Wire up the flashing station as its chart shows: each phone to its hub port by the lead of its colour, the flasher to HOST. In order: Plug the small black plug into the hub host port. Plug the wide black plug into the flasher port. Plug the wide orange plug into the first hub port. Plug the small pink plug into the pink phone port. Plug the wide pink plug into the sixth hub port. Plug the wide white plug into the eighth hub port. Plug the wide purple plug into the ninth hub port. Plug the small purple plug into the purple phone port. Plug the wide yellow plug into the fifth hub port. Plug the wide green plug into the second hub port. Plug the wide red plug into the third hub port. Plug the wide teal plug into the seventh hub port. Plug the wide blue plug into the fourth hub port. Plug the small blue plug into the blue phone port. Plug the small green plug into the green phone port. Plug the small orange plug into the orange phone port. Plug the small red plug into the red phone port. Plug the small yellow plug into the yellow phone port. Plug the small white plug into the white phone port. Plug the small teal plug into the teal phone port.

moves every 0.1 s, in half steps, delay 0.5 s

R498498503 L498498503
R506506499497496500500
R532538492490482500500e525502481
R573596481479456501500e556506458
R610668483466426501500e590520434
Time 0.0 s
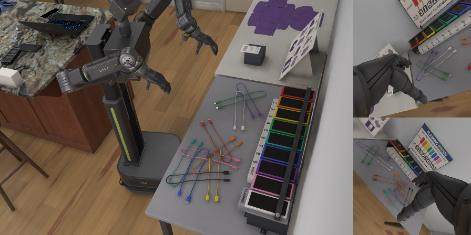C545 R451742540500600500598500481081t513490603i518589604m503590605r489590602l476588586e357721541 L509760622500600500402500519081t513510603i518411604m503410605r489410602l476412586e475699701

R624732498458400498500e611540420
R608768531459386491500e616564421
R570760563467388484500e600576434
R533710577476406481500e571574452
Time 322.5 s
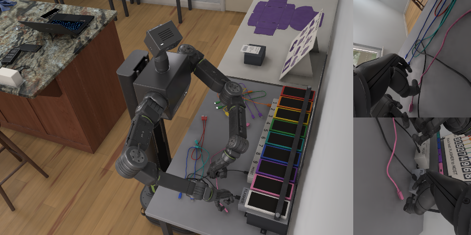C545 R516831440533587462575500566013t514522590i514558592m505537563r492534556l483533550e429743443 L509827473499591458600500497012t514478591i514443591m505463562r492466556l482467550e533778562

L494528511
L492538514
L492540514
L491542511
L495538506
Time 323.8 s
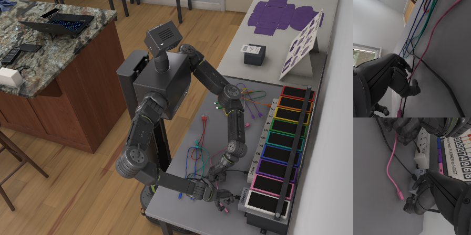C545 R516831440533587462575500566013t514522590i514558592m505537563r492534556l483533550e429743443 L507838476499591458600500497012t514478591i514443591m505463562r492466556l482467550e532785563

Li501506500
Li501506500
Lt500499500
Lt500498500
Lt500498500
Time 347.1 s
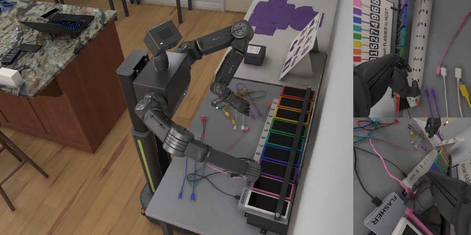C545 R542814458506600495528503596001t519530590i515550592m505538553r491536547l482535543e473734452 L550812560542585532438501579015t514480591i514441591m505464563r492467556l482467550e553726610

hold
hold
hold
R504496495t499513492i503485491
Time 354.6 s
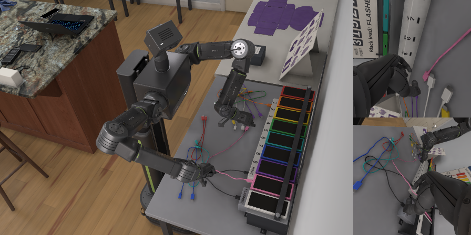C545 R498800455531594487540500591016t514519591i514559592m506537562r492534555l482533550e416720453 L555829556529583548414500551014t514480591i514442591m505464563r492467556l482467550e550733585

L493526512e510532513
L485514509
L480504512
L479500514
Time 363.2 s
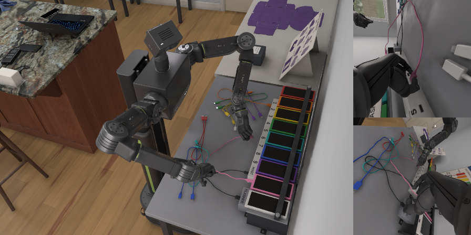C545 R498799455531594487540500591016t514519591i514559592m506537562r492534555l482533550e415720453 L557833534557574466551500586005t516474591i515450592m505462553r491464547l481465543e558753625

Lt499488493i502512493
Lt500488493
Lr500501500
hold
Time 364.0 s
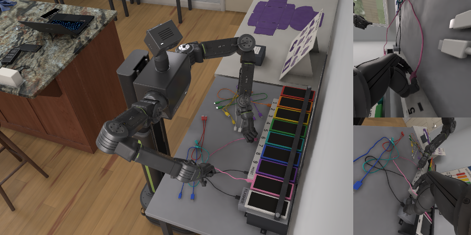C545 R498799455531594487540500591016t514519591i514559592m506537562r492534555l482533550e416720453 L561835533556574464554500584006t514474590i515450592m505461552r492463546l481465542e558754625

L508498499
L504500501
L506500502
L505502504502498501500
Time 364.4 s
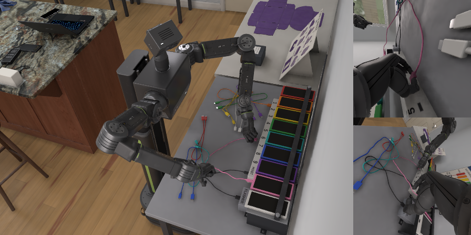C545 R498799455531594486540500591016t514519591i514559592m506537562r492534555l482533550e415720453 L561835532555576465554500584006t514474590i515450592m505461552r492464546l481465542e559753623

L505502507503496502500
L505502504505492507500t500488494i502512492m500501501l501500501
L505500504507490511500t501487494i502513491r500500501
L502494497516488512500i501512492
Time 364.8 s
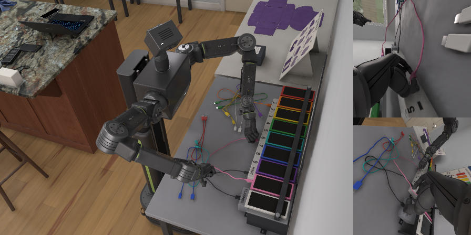C545 R498799455531594487540500591016t514519591i514559592m506537562r492534555l482533550e415720453 L562835532553578467554499584006t514474590i515450592m505461552r492464546l481465542e559751622

L502490494521486512500t502488495i497511494
L502486491519488508500t503487494i498512493
L506486492510492503500t503484492i501515490
L508496493492496507500t502482490i504518488
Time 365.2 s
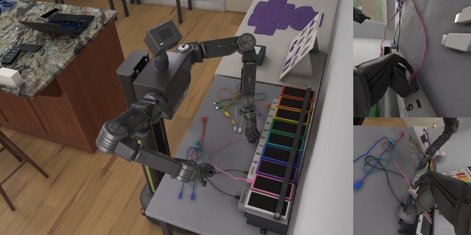C545 R498799455531594486540500591016t514519591i514559592m506537562r492534555l482533550e416720453 L563836532551581471551499586005t513474590i520451591m505462552r492464546l482465542e559749620

L508508499479498511500t501479488i504519486
L510510500480500510500t501477486i504521484
L510508500489500504500t502474483i505522481
L508498496507500495500
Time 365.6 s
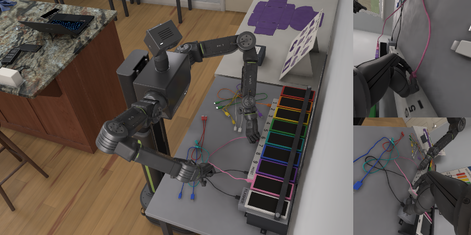C545 R497799455531594487540500591016t514519591i514559592m506537562r492534555l482533550e416720453 L563834531548586482546493589005t515474590i515450592m505462553r492464547l482465543e558740611

L509490495519500489500
L509494495513500493500
L510500497504500498500
hold
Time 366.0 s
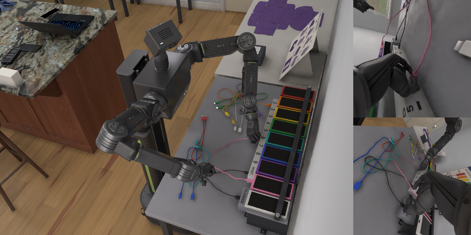C545 R498799455531594486540500591016t514519591i514559592m506537562r492534555l482533550e416720453 L563835531544586475545503589005t515474590i516450592m505462553r492464547l482465543e559748617

L510502500496500502500
hold
hold
hold
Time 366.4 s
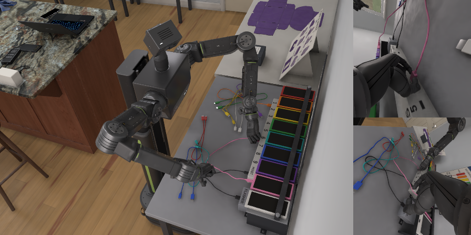C545 R498799455531594487540500591016t514519591i514559592m506537562r492534555l482533550e416720453 L563834531547586480545496589005t517474591i515450591m505462553r492464547l482465543e558742612

L507502501t500480488i504518487
L504500501t499493497i501507497
L502500501t500501500i500499500
L498500503t500502500
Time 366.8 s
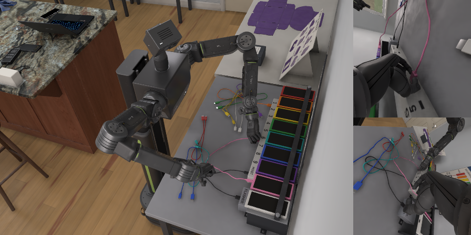C545 R497799455531594486540500591016t514519591i514559592m506537562r492534555l482533550e416720453 L563834531546586479545497589005t517474591i515450591m505462553r492464547l482465543e558743613

L491500505497498500500t500503500i500498500
L481500511497494500500t500503500i500498500
L476502514496492502500t499505500i499493500m500500501r500501501l500501501
L474502513496490502500t498504500i499493500m500501505r500500503l500500502
L483500509t498502500m500500505r500500504l500501503
L491500505t498500500m500500505r500501503l501502504
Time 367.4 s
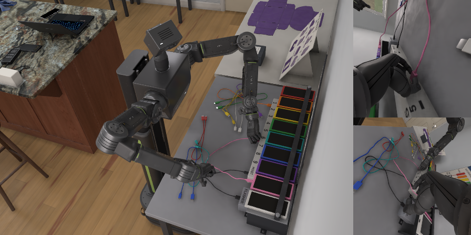C545 R498799455531594487540500591016t514519591i514559592m506537562r492534555l482533550e416720453 L564834531546586479545497589007t517476591i515449591m505462553r492464547l482465543e558743614

Lm500500505r500503504l501502504
L498500503r500502503l500500502
Lm500500503r500501503l500500502
hold
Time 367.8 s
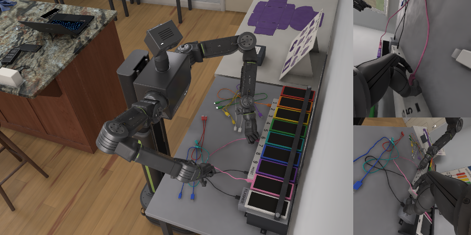C545 R498799455531594487540500591016t514519591i514559592m506537562r492534555l482533550e415720453 L560835532547586479541500591015t516481591i514442591m505463555r492464549l482465544e559746616

Lm500500501
Lt500497500i500503500r500500501l500500501
Lt500495500i500505500
L499498502
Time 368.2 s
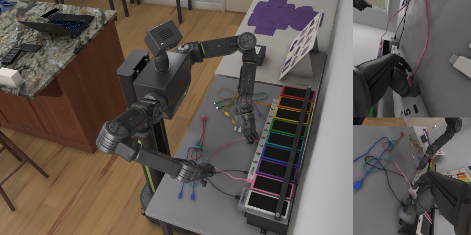C545 R498799455531594487540500591016t514519591i514559592m506537562r492534555l482533550e416720453 L559835533547586480540500592016t514480591i514441591m505463561r492467554l482467548e559746617

Li500505500
Lt500498500i500505500
Li500505500
L499500502t500498500i500505500
Lt500497500i500505500
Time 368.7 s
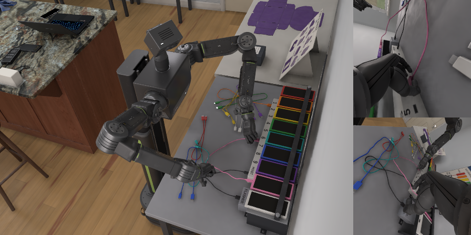C545 R498799455531594487540500591016t514519591i514559592m506537562r492534555l482533550e415720453 L559835533547586480540500592010t514477591i514445592m505463562r492467555l482467550e559746617

Lt500497500i500505500
Lt500497500i501505500
Lt500496500i501505500
L500498503t500496500
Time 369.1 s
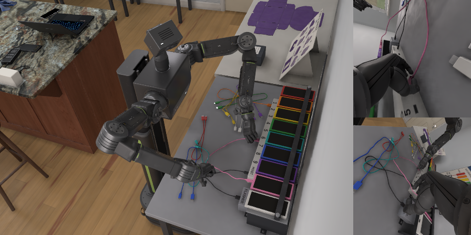C545 R498799455531594487540500591016t514519591i514559592m506537562r492534555l482533550e415720453 L559835533547586480540500592005t514474591i515450592m505463562r492467555l482467550e559746617

L502496501t500498498i500503498
L506494499t501490494i502510493m500500498r500499498l501500499
L508494496t502484490i503515488m500500497r500500497l501500498
L511494496t503482490i504516488
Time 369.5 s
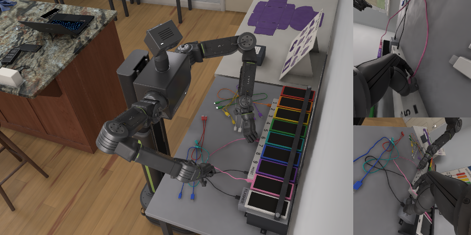C545 R498799455531594487540500591016t514519591i514559592m506537562r492534555l482533550e415720453 L559835533547586480540500592000t514471591i516456592m505463562r492467555l482467550e559746617

L512496494m500500497r500500498l500500498
L515502494t502483491r500500498l500500498
L517508495m500500497r500500498
L518508496t501484491r500500498l500500498
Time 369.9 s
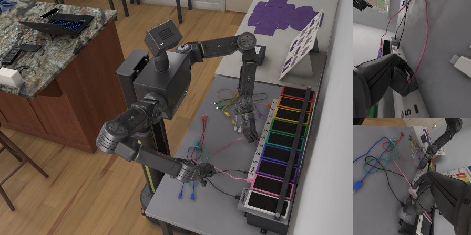C545 R498799455531594486540500591016t514519591i514559592m506537562r492534555l482533550e416720453 L560834532546586480540500592000t515470590i516457591m505463561r492466554l482467549e559746616

L519504495
L515498497m500500498r500500498l500499498
L512490497
L513492500
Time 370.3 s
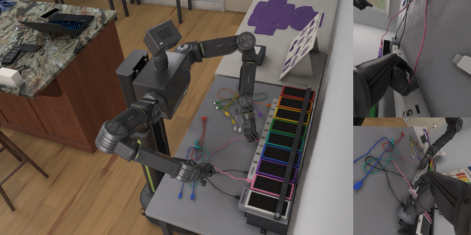C545 R497799455531594486540500591016t514519591i514559592m506537562r492534555l482533550e416720453 L560835532546586480540500592000t516469589i516458591m505463557r492467551l482467547e559746616

L513498500m500500498r500499499l500499499
hold
hold
hold
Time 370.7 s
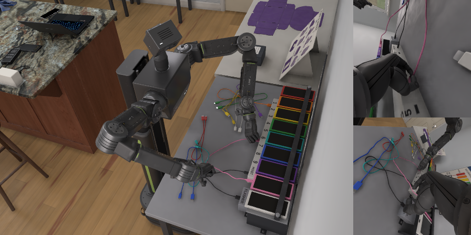C545 R498799455531594486540500591016t514519591i514559592m506537562r492534555l482533550e416720453 L561835532546586480540500591000t516469589i516458591m505463555r492467549l482466544e559746615

L506498499m500499499r500499499l500500499
L500498503500500500500t500490495i502508493m500500501r500500501l500500501
L498500503t499501500i499495499m500500503r500502503
L495496503t498510502i498485500m500501508r500501505l500501504
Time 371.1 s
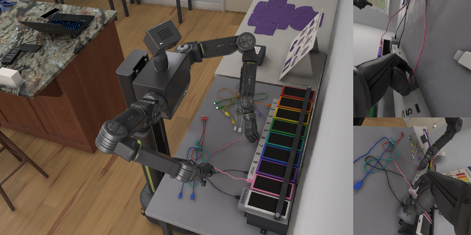C545 R497799455531594486540500591016t514519591i514559592m506537562r492534555l482533550e416720453 L561835532546586479541500591000t516469589i516458591m505463553r492466548l482465544e559746616

L484482508t498512503i498484501m500501505
L473468515498506499500t498513502i498487501m500500503
L465464528498528499500t499506500i499495500m500500503r500500503l501501503
L463468540498554499500t500501499
L464480548498576499500t500498499i500501500l500500501
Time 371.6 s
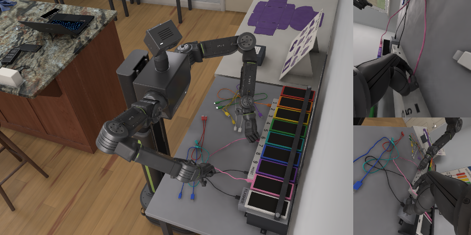C545 R498799455531594487540500591016t514519591i514559592m506537562r492534555l482533550e416720453 L561835532546586479541500591000t516470589i516455590m505463555r492467550l482465544e559746616

L469490552497590498500l500500501
L474498553497596498500
L476500553497600498500e499516524
L476502553497600498500e501540524
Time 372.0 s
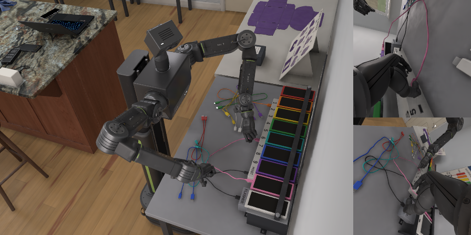C545 R498799455531594487540500591016t514519591i514559592m506537562r492534555l482533550e416720453 L557830534545586475548500588018t514482591i514440591m505464561r492467554l482467548e558741620

L478504554498600499500e503558525
L481506554498598499500e504564514
L485508552498592499500e505550497
L487506543498576499500e505532484
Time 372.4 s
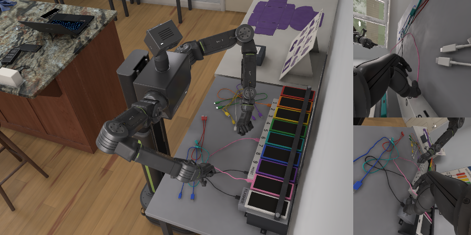C545 R498799455531594487540500591016t514519591i514559592m506537562r492534555l482533550e415720453 L551829541529584455584500554015t514480590i514441591m505464562r492467555l482467550e557740626

L490504533500558500500
L492502519500536500500
hold
hold
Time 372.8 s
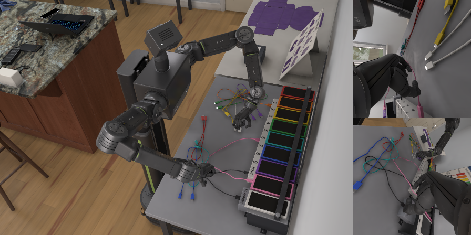C545 R498799455531594487540500591016t514519591i514559592m506537562r492534555l482533550e415720454 L546829549500583444600500501015t514480590i514441591m505464562r492467555l482467550e557749630

hold
hold
L494512488
L489524476
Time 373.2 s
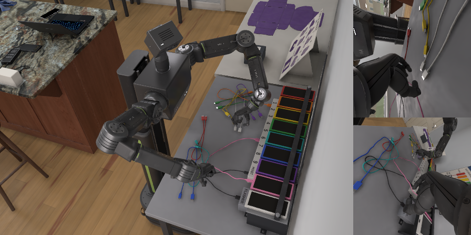C545 R498799455531594487540500591016t514519591i514559592m506537562r492534555l482533550e415720454 L544829554483583446595500470015t514480590i514441591m505464562r492467555l482467550e558751627

L484534465500498500500
L483538464
L488538473
L493536489500498500500
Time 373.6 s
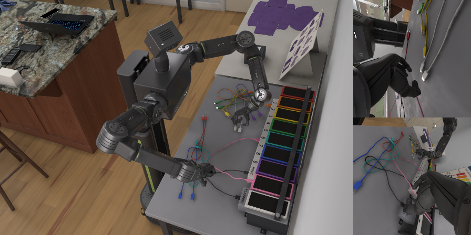C545 R498799455531594486540500591016t514519591i514559592m506537562r492534555l482533550e415720454 L544830553482583447595500468015t514480590i514441591m505464562r492467555l482467550e558752626

L499526507
L504514521
L506504528
L508502529
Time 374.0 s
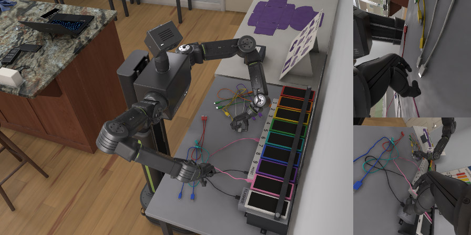C545 R498799455531594487540500591016t514519591i514559592m506537562r492534555l482533550e415720454 L542836547482583447595500469015t514480590i514441591m505464562r492467555l482467550e559756620

L509502530
L509502530
L505502522t501500500
hold
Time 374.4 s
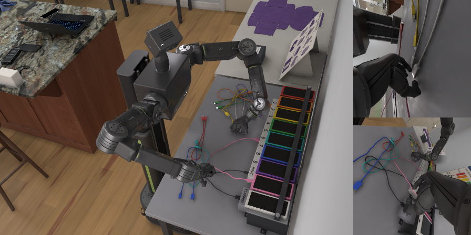C545 R498799455531594487540500591016t514519591i514559592m506537562r492534555l482533550e415720454 L542839549483583447595500469015t514480590i514441591m505464562r492467555l482467550e559758621

L501502508
hold
Li500499501
Lt501500501
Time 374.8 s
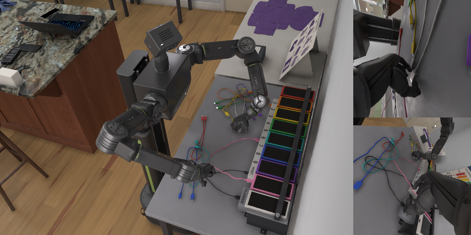C545 R498799455531594487540500591016t514519591i514559592m506537562r492534555l482533550e415720454 L544839553483583447595500470015t513480590i514441591m505464562r492467555l482467550e558758624

Lt501499501i500501501
Lt501495500i501504500
Li501505500
hold
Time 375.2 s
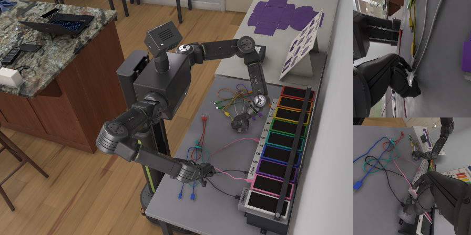C545 R498799455531594487540500591016t514519591i514559592m506537562r492534555l482533550e415720454 L544839554483583447595500470015t514480590i514441591m505464562r492467555l482467550e558758625

Li500505500
hold
Lt500499501i500504501
Lt500498501i500504501
Li500504501
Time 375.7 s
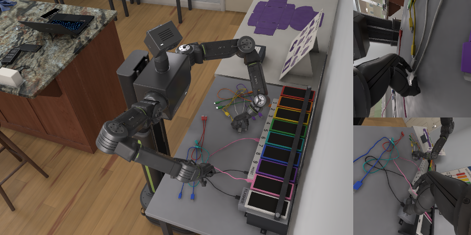C545 R498799455531594487540500591016t514519591i514559592m506537562r492534555l482533550e415720454 L544839554483583447595500470010t514476590i515444591m505464562r492467555l482467550e558758625

L500502500t501499499i501502499
Lt502488493i503512493m500500498r500499499l500500499
Lt503479487i504519486m500500497r500500497l500500498
Lt503476485i504522484
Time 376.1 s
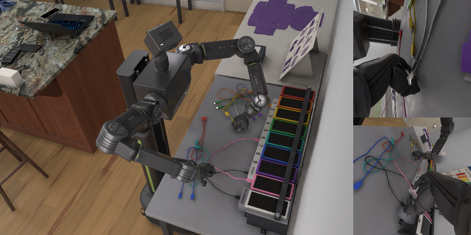C545 R498799455531594487540500591016t514519591i514559592m506537562r492534555l482533550e415720454 L544839554483583447595500470007t514475590i515447591m505464562r492467555l482467550e558758625

Lm500500497l501500498
Lt504476484i504523484m500500497r500500498l501499498
Lr500500498
Lt505475483i505523483m500500497r500500498l500500498
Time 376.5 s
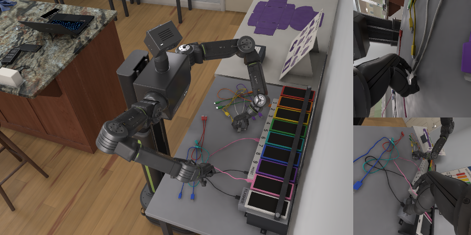C545 R498799455531594487540500591016t514519591i514559592m506537562r492534555l482533550e415720454 L544839554483583447595500470004t515473590i517449591m505464561r492466555l482467549e558757625

Lr499500498l500500498
hold
Lm500499498r500499498l500500498
hold
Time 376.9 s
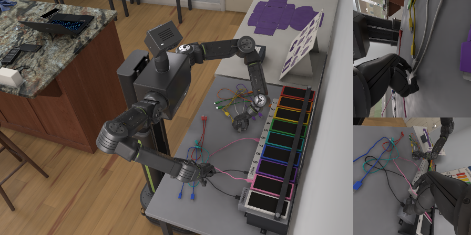C545 R498799455531594486540500591016t514519591i514559592m506537562r492534555l482533550e415720454 L544839554483583447595500470004t514473590i515449591m505464557r492466552l483466547e558758625

hold
L497482500
L498462496500494500500r499499499l500499499
L498444483497482500500t504477484i505522484m500499499
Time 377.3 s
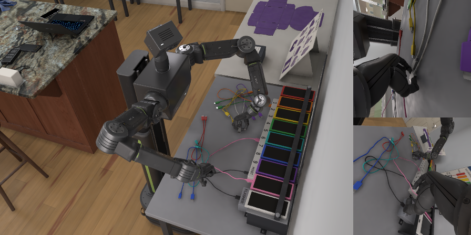C545 R498799455531594487540500591016t514519591i514559592m506537562r492534555l482533550e415720454 L544839554483583447595500470004t514473591i515449591m506463554r492466548l482466544e558757625

L495438473497470500500t502481488i504518488r500499499
L497448472496468502500t502485491i503514492m500499498r500499498l500499499
L497462475496472502500t501488493i503511494m500500499r500499499
L499470476496472502500
L498472468494468501500e498480506
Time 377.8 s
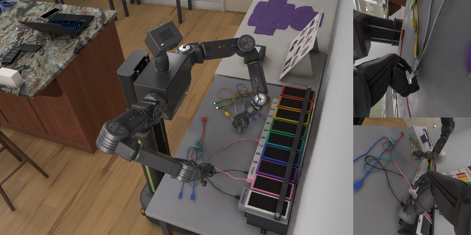C545 R498799455531594487540500591016t514519591i514559592m506537562r492534555l482533550e415720454 L544835553485583446596500473005t515473591i515449592m505462553r491465548l482466543e558755626

L495470445493452499500e500478497
L493470421493434499500t502488493i498513492m500500501l500500501
L490476396491420498500t503485491i498515490
L490488383490410497500t503483490i500517488
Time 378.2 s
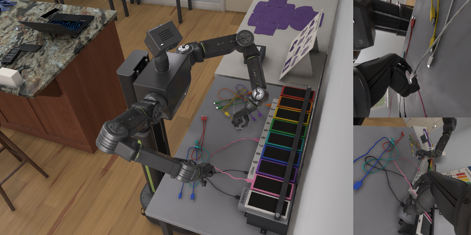C545 R498799455531594487540500591016t514519591i514559592m506537562r492534555l482533550e415720454 L544827548494582443599500490005t515473590i519449592m505462552r492464546l482465542e557751630

L489504385488412496500t503479487i505519487
L491518399488418496500t503477485i505520485
L493526428491434495500t503475483i505522483
L496526453494452495500
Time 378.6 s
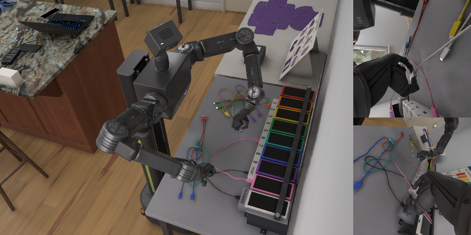C545 R498799455531594486540500591016t514519591i514559592m506537562r492534555l482533550e416720453 L544823536514580442597500523005t515473590i515449591m505462552r492464547l481465543e558747627

L497524472497466495500t503474481i506523482
L499526479498472496500
L508532473498470496500
L517540465497468498500e494542452
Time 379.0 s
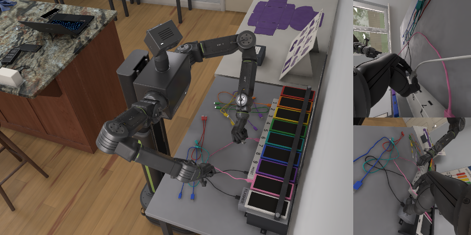C545 R498800455531594487540500591016t514519591i514559592m506537562r492534555l482533550e416720453 L544825518541577451577500564005t516473591i515450591m505462553r492464547l481465543e558741608

L529534467497476498500e498548470
L534524473e500540484
L527510485e501522496
Le502512501
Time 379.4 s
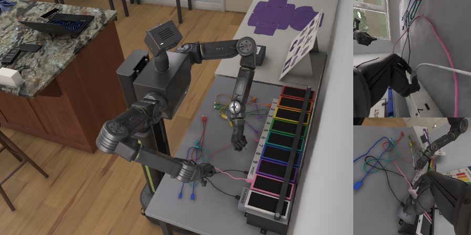C545 R498799455531594486540500591016t514519591i514559592m506537562r492534555l482533550e416719453 L544830514551575459563500578005t517473591i515450591m505462553r492464547l481465543e557743598

L504500501t502476483i505522484
Lt501480487i504519488m500500499l500500499
Lt500484491i503515492r500499499
Lt500487493i503513494
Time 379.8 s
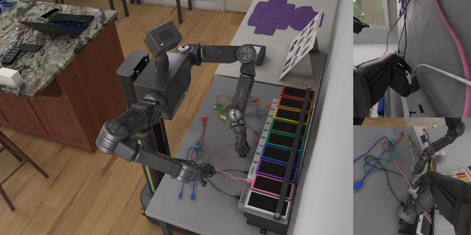C545 R498799455531594487540500591016t514519591i514559592m506537562r492534555l482533550e415720454 L550834509556575464555500584004t516473591i515450591m505462553r492464547l481465543e556749595

L499498502500498500500
Li503513493
hold
hold
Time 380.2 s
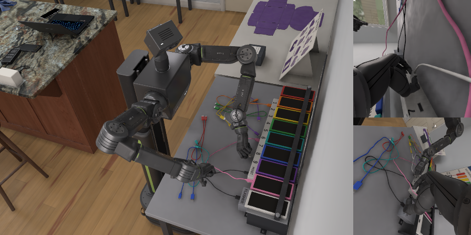C545 R498799455531594487540500591016t514519591i514559592m506537562r492534555l482533550e415720454 L550835509556574463555500584004t516473591i515450592m505462552r492464546l481465542e557749595

L507500501501500498500m500500501r500501501l501500501
L511500499502500497500e500502500
L512500497e500502500
L508498499e502508507
